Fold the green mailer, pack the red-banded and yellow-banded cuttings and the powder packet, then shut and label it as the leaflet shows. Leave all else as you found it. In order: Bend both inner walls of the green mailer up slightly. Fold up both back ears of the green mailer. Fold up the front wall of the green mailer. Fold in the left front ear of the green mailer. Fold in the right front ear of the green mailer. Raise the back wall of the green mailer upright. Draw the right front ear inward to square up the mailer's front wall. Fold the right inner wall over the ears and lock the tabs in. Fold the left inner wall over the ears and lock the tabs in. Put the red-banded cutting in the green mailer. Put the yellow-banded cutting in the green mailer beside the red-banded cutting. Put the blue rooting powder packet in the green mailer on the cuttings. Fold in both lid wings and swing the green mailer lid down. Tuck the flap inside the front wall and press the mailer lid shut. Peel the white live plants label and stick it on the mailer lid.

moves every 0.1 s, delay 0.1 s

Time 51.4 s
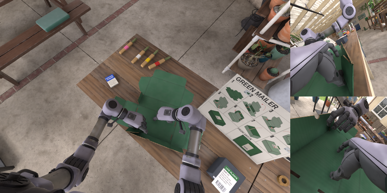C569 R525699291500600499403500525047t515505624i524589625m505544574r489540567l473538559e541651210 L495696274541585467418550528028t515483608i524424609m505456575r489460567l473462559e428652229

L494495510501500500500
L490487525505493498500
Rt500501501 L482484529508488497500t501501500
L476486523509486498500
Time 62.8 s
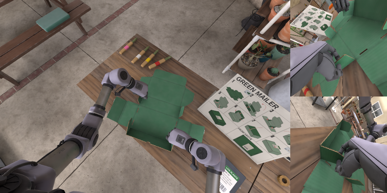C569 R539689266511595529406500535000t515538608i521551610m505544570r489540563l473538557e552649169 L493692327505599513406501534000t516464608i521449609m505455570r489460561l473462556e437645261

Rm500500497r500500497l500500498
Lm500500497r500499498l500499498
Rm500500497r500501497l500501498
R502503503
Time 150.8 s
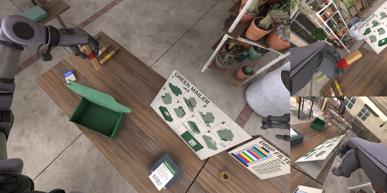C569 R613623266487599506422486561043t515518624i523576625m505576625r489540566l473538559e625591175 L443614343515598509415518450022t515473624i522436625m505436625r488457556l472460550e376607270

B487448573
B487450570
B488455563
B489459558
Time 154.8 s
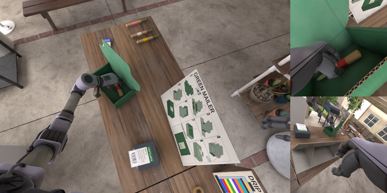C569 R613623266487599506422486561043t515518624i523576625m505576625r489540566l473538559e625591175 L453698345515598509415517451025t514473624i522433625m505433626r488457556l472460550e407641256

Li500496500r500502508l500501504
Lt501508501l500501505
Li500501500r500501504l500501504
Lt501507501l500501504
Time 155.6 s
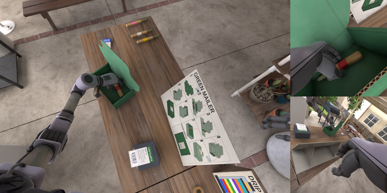C569 R613623266487599506422486561043t515518624i523576625m505576625r489540566l473538559e625590175 L453697345515598509415517451036t516479624i523428626m505428626r489460566l473462559e407641256

L499485498t499505501
L500467499
L500456501t500497500
L498457500t500495500
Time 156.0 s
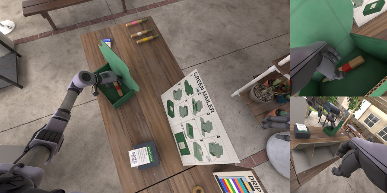C569 R613623266487599506422486561043t515518624i523576625m505576625r489540566l473538559e625590175 L453688345515599509415517451041t515484625i523428626m505428626r489460566l473462559e403640256

L492465493
L485470486
L481474483
L482472486i500499500m500499500
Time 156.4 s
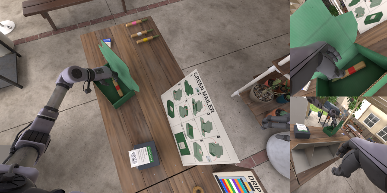C569 R613623266487599506422486561043t515518624i523576625m505576625r489540566l473538559e625590175 L449673341514599509415517451036t515479625i523428626m505428626r489460566l473462559e393635254

L491459496500500499500t500502500i500498500m500498500
L499445507500501498500
L502438510500501498500
L501438506
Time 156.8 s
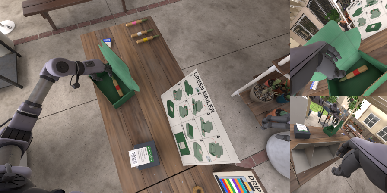C569 R613623266487599506422486561043t515518624i523576625m505576625r489540566l473538559e625590175 L446653340516598509415519451040t515480625i523426626m505426626r489460566l473462559e382625256

L500437501
L499437498
L498437492499500501500
L498442489499500502500
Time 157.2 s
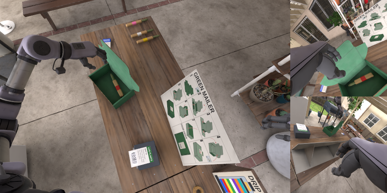C569 R613623266487599506422486561043t515518624i523576625m505576625r489540566l473538559e625590175 L446625340516598509415519451040t515481625i523426626m505426626r489460566l473462559e376613264

L499466492
hold
L500500499
hold
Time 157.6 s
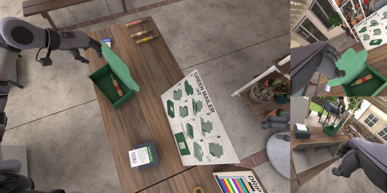C569 R613623266487599506422486561043t515518624i523576625m505576625r489540566l473538559e625590175 L445613337515599509415517451040t515481625i523426626m505426626r489460566l473462559e373605268

hold
B501504495
B503510487
B505516477
B507522468
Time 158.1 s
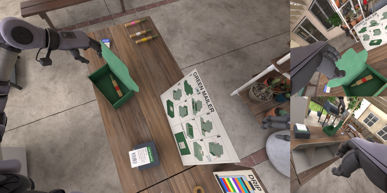C569 R613622266487599506422486561043t515518624i523576625m505576625r489540566l473538559e625590175 L445613337515598509415517451040t515481625i523426626m505426626r489460566l473462559e373605268

B509529460
B511535452
B513540445
B514544438
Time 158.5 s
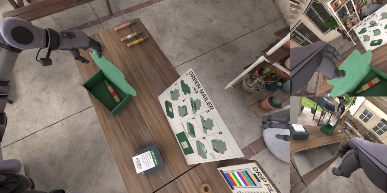C569 R613623266487599506422486561043t515518624i523576625m505576625r489540566l473538559e625590175 L445613337515599509415517451040t515481625i523426626m505426626r489460566l473462559e373605268

B516547433
B518550428
B519553425
B519556421
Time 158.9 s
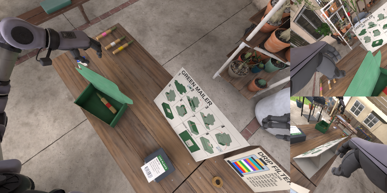C569 R613623266487599506422486562043t515518624i523576625m505576625r489540566l473538559e625590175 L445613337515599509414517451040t515481625i523426626m505426626r489460566l473462559e373605268

B520557418
B520556419
B520557419
B520556420
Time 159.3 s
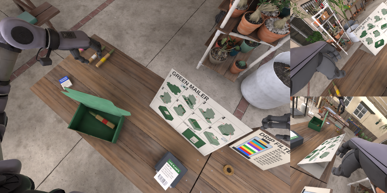C569 R613623266487599506422486562043t515518624i523576625m505576625r489540566l473538559e625590175 L445613337515599508414517451040t515481625i523426626m505426626r489460566l473462559e373605268

B519554423
B518551428
B516547433
B515544437
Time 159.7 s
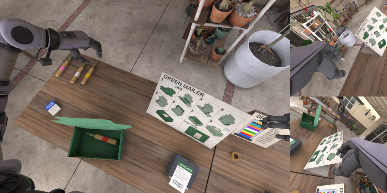C569 R613623266487599506422486562043t515518624i523576625m505576625r489540566l473538559e625590175 L445613337515599508414517451040t515481625i523426626m505426626r489460566l473462559e373605268

B513539445
B511533453
B508527462
B506522469
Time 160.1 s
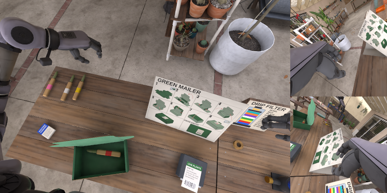C569 R613623266487599506422486562043t515518624i523576625m505576625r489540566l473538559e625590175 L445613337515599509414517451040t515481625i523426626m505426626r489460566l473462559e373605268

B504515479
B503508488
hold
hold
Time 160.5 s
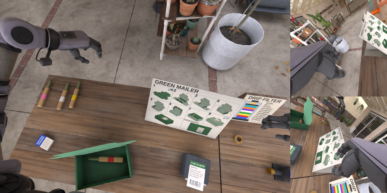C569 R613623266487599506422486561043t515518624i523576625m505576625r489540566l473538559e625590175 L445613337515599509414517451040t515481625i523426626m505426626r489460566l473462559e373605268

hold
hold
hold
L485517505499504504500
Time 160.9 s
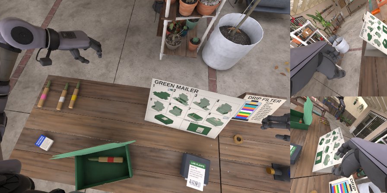C569 R613623266487599506422486561043t515518624i523576625m505576625r489540566l473538559e625590175 L445613337515598509415517451040t515481625i523426626m505426626r489460566l473462559e373605268

L469534510499509508500
L462541510499511508500
L462540507498511508500
L462539504498511507500
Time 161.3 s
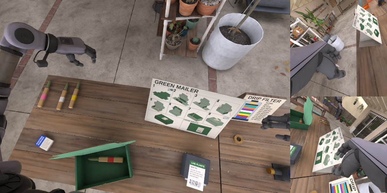C569 R613623266487599506422486561043t515518624i523576625m505576625r489540566l473538559e625590175 L432627341506600506408508462040t515481625i523426626m505426626r489460566l473462559e372606266

L462540501498512506500
L462540496498512505500
L461540494499513504500
L462538491499513503500
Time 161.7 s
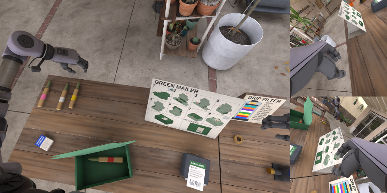C569 R613623266487599506422486561043t515518624i523576625m505576625r489540566l473538559e625590175 L415644340499600502402500479040t515481625i523426626m505426626r489460566l473462559e372608263

L461538488498513502500
L462537484498513501500
L463536482499513500500
L462536478500513499500
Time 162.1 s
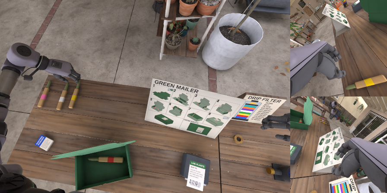C569 R613623266487599506422486561043t515518624i523576625m505576625r489540566l473538559e625590175 L398661334498600500400498499040t515481625i523426626m505426626r489460566l473462559e371609260

L466531478500511499500
L478519486500507499500
L493506496
hold
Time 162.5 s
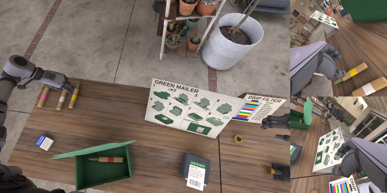C569 R613623266487599506422486561043t515518624i523576625m505576625r489540566l473538559e625590175 L386672327501600500401501512040t515481625i523426626m505426626r489460566l473462559e370611257

hold
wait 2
L501499500
L501499501
hold
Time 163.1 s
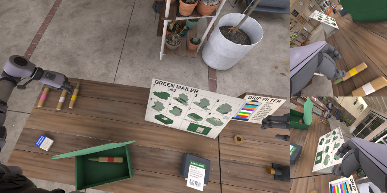C569 R613623266487599506422486561043t515518624i523576625m505576625r489540566l473538559e625590175 L387672327500600500401500512040t515481625i523426626m505426626r489460566l473462559e370610257

hold
hold
L499516501
L497532502
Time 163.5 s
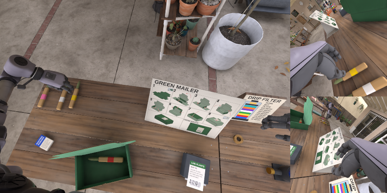C569 R613623266487599506422486561043t515518624i523576625m505576625r489540566l473538559e625590175 L386672327500600500401500512040t515481625i523426626m505426626r489460566l473462559e371611258

L497538503500499500500
L496538503
L498539502
L500539500
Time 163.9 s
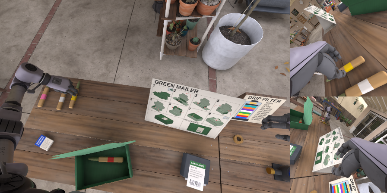C569 R613623266487599506422486561043t515518624i523576625m505576625r489540566l473538559e625590175 L385689328500600500401500511040t515481625i523426626m505426626r489460566l473462559e378617262

L501527500
L500515500
hold
hold
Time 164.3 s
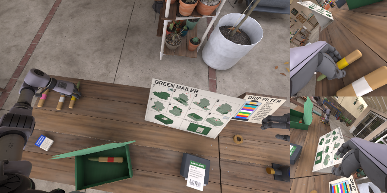C569 R613623266487599506422486561043t515518624i523576625m505576625r489540566l473538559e625590175 L385699328500600500401500511040t515481625i523426626m505426626r489460566l473462559e385621267

L500500500t500496500i500503500m500503500
Lt500492500i499506500m500506500
hold
Lt500493500i499506500m500506500
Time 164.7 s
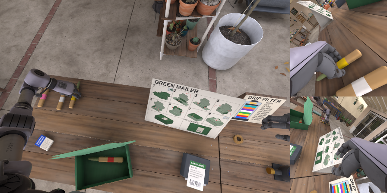C569 R613623266487599506422486561043t515518624i523576625m505576625r489540566l473538559e625590175 L385699328500600500401500512031t515476625i523430626m505430626r489460566l473462559e385621267

Lt500494500i499506500m500506500
Lt500494500i499506500m500506500
Lt500497499i500502499m500501499
Lt501493497i500503498m500502498r500500499
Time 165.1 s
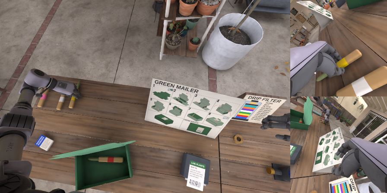C569 R613623266487599506422486561043t515518624i523576625m505576625r489540566l473538559e625590175 L385699328500600500401500512023t515472626i522435626m505435626r489460566l473462559e385621267

Lt501488496i500505498m500504497r500500497l500500498
Lt501487496i500506499m500506498
Lr500500497l500500497
Lr500500497
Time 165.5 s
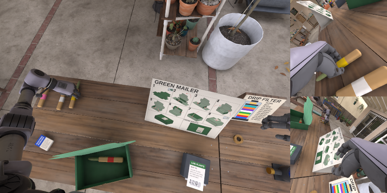C569 R613623266487599506422486561043t515518624i523576625m505576625r489540566l473538559e625590175 L385699328500600500401500512022t515471624i522434626m505434625r489460563l473462557e385621267

Ll500500498
Lr500500497l500500498
hold
L500498500i499507498r500499497l500499498
L499488501
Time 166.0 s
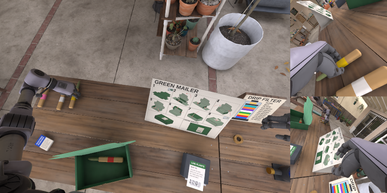C569 R613623266487599506422486561043t515518624i523576625m505576625r489540566l473538559e625590175 L385699328500600500401500512022t515471624i522434626m505434625r489460560l473462555e385621267

L499476501r500499498l500499498
L499463500
L500454499r500499498l500499498
L500451500
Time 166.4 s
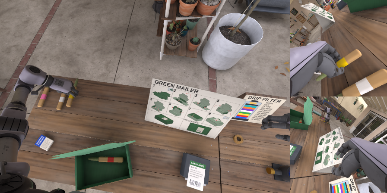C569 R613623266487599506422486561043t515518624i523576625m505576625r489540566l473538559e625590175 L385689328500600500401500512021t515471624i522434626m505434625r488459557l473461552e379618263

L502451502499499500500
L512450511500493503500
L523451520501487505500
L531450521501485505500
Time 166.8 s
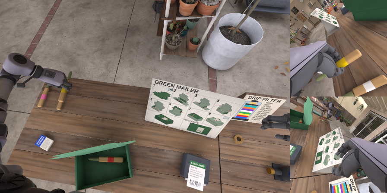C569 R613623266487599506422486561043t515518624i523576625m505576625r489540566l473538559e625590175 L387668330497600500400497507021t515471624i522434626m505434625r488458556l472460551e370609259

L534450517501484504500
L537451511501484503500
L538454506502485501500
L541455500502485499500
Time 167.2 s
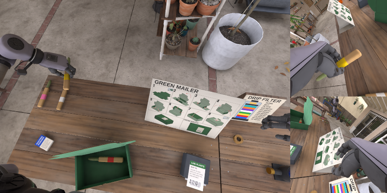C569 R613623266487599506422486561043t515518624i523576625m505576625r489540566l473538559e625590175 L401646337490599500402490484021t515471624i522434626m505434625r488458556l472460551e367602260

L542456494501485497500
L543458489501486496500
L544461484501487495500
L544464478500488493500
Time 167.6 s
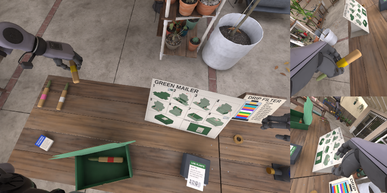C569 R613623266487599506422486561043t515518624i523576625m505576625r489540566l473538559e625590175 L420627335492600501407493463021t515471624i522434626m505434625r488458556l472460551e364594261

L541469476499489493500
L525481484499493495500
L508494495
hold
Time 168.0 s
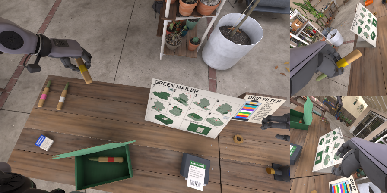C569 R613623266487599506422486561043t515518624i523576625m505576625r489540566l473538559e625590175 L436614327499600500414500449021t515471624i522434626m505434625r488458556l472460551e362589262

hold
hold
hold
hold
L500501500
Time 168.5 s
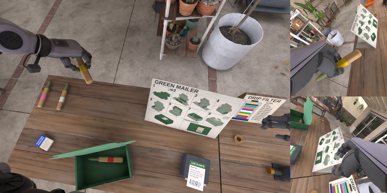C569 R613623266487599506422486561043t515518624i523576625m505576625r489540566l473538559e625590175 L436614326500600500414500449021t515471624i522434626m505434625r488458556l472460551e362588261

hold
hold
hold
B500498502
B499494508
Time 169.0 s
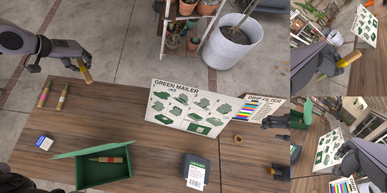C569 R613623266487599506422486561043t515518624i523576625m505576625r489540566l473538559e625590175 L436614326500600500414500449021t515471624i522434626m505434625r488458556l472460551e362588261

B498488518
B498482527
B498476536
B497470545
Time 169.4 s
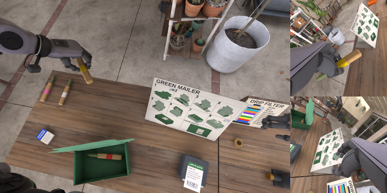C569 R613623266487599506422486561043t515518624i523576625m505576625r489540566l473538559e624590174 L436614327500600500414500449021t515471624i522434626m505434625r488458556l472460551e362588264

B497464553
B496461558
B496457565
L500500500 B496453570
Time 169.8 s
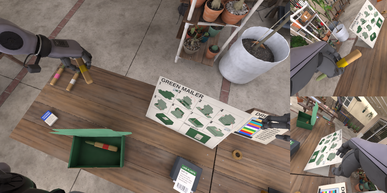C569 R613623266487599506422486561043t515518624i523576625m505576625r489540566l473538559e622591173 L436614327500600500414500449021t515471624i522434626m505434625r488458556l472460551e362588265

B497449575
B497448577
B497447579
B496445582
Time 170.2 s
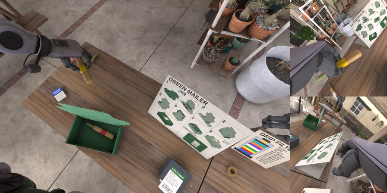C569 R613623266487599506422486561043t515518624i523576625m505576625r489540566l473538559e622591172 L436614327500600500414500449021t515471624i522434626m505434625r488458556l472460551e362589266

B496445582
B497447579
Lt502489498r500499500l500499500 B497449577
B497450575
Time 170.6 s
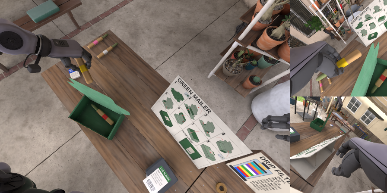C569 R613623266487599506422486561043t515518624i523576625m505576625r489540566l473538559e622591172 L436614327500600500414500449021t515471624i522434626m505434625r488458556l472460551e362588266

B496453570
B496457563
B497461558
B497466551
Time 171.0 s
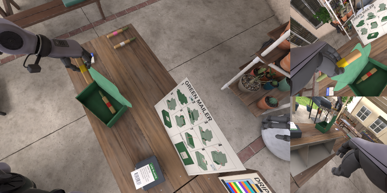C569 R613623266487599506422486561043t515518624i523576625m505576625r489540566l473538559e622591173 L436614327500600500414500449022t516471625i522435625m505435625r488457556l472460551e362588265

B497472543
B497476536
B498482527
B499488517
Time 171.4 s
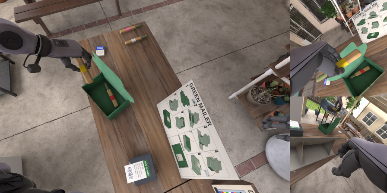C569 R613623266487599506422486561043t515518624i523576625m505576625r489540566l473538559e624591174 L436614327500600500414500449022t516471625i522435625m505435625r488457556l472460551e362589263

B500495507
hold
hold
hold
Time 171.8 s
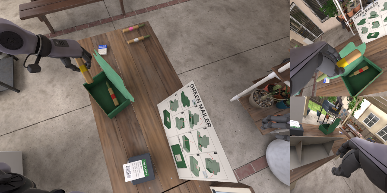C569 R613623266487599506422486561043t515518624i523576625m505576625r489540566l473538559e625591175 L436614327500600500414500449022t516471625i522435625m505435625r488457556l472460551e362589261

hold
L500526506501500499500t500488497
L501552512501501498500
L501564510
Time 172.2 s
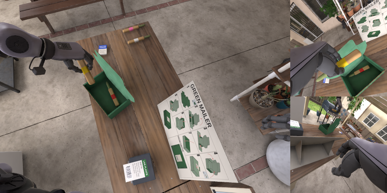C569 R613623266487599506422486561043t515518624i523576625m505576625r489540566l473538559e625590175 L436622328501600501414501450022t515471625i522435625m505435625r488457556l472460551e363591261

L501563506
L500563500
L500563496
L500563491500500502500
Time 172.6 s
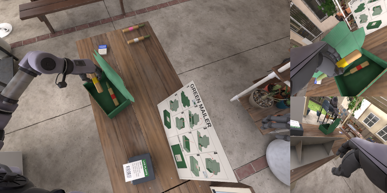C569 R613623266487599506422486561043t515518624i523576625m505576625r489540566l473538559e625590175 L437650330502600500413502450022t515471625i522435625m505435625r488457556l472460551e369610256

L501561487
L504554486500500501500
L505548487
L504541492
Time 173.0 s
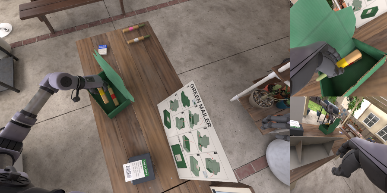C569 R613623266487599506422486561043t515518624i523576625m505576625r489540566l473538559e625590175 L438675325500600500413500450022t515471625i522435625m505435625r488457556l472460551e376624247

L501536498
L500535500
L500533500
L500526500
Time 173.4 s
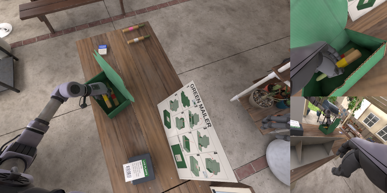C569 R613623266487599506422486561043t515518624i523576625m505576625r489540566l473538559e625590175 L438692323500600500413500450022t515471625i522435625m505435625r488457556l472460551e384632242

L500518501t501491498i500505499m500504499
L500508501t500497499i500502499m500501499
Lt500499500i500499500m500498501
Lt500499500i500498500m500497501
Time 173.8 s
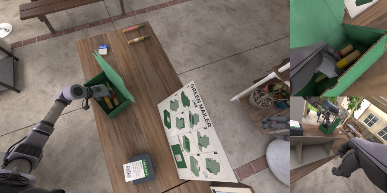C569 R613623266487599506422486561043t515518624i523576625m505576625r489540566l473538559e625591175 L439697324501600501413502450022t515473625i522436625m505436624r488457556l472460551e388636241

Lt500499499i500498500
Lt500499499i500498500m500496501
Lt500501499i500496500m500493501
Lt500506499i501493500m500488502r500501503l500501502
